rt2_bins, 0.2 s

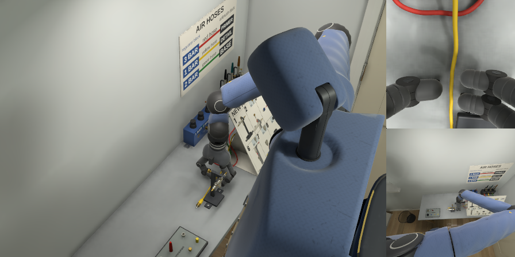R 434 -522 14, 1 4 -100, -100 10 -1, 18, tips 0 -21 159, 15 20 160, -15 20 160. Base. Camera -10 582 1391, 32 -66 -68, -90 -43 -1

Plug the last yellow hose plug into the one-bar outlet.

0 128 128 125 128 128 128 225 128 128 128 128 128 128 128 128 128 128 128 128
